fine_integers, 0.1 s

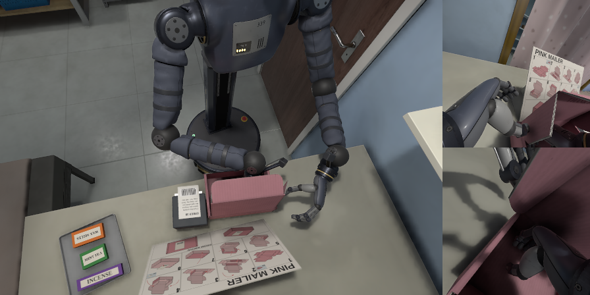R 523 -105 842, -20 3 -98, 97 -12 -20, 39, tips 15 19 124, 22 73 125, 5 74 125, -13 75 122, -27 77 109. L 615 -31 962, -7 -87 -49, -99 12 -6, 64, tips 15 -3 124, 21 -82 125, 4 -82 125, -13 -82 121, -28 -85 110. Base. Camera 634 -320 1739, -35 17 -92, 36 93 4
52280,-10509,84243,-22306,-19778,1890,3940,1532,1929,12449,2194,7301,12547,466,7437,12545,-1252,7487,12157,-2723,7684,10927,61532,-3130,96232,14534,-16924,9131,6415,1524,-270,12372,2067,-8166,12528,419,-8204,12497,-1269,-8191,12129,-2777,-8484,10953,0,0,0

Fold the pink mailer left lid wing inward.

52135,-10638,83748,-22004,-19622,2462,4651,1542,1922,12450,2409,8406,12728,359,7734,12643,-1255,7456,12155,-2730,7710,10929,62635,-2489,96015,14572,-16907,9117,7045,1624,230,12272,2064,-8212,12527,423,-8243,12494,-1265,-8268,12117,-2767,-8526,10947,4,0,0
